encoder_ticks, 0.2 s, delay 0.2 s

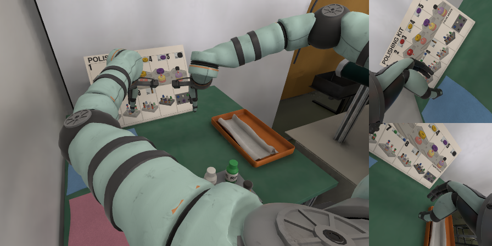R joints 110 24 -103 70 -130 83 -104, 618 -13 160, 0 0 -100, 91 -41 0, 40, tips 12 13 104, 18 65 106, 3 66 105. L joints 81 37 -57 55 80 -70 35, 714 173 160, 3 10 -99, -95 30 0, 40, tips 13 -13 104, 18 -66 105, 3 -66 105. Torso joints 241. Base. Camera 78 320 532, 71 -39 -58, -48 -88 0
3295,2318,873,2845,571,2994,866,40,12,13,104,18,65,106,3,66,105,2971,2470,1403,2672,2958,1252,2450,40,13,-13,104,18,-66,105,3,-66,105,241,0,0,2048

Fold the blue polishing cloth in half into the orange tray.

3294,2320,874,2847,571,2993,867,40,13,13,104,18,66,106,3,66,105,2972,2469,1402,2671,2957,1251,2450,40,13,-13,104,18,-66,105,3,-66,105,241,0,-3,2184
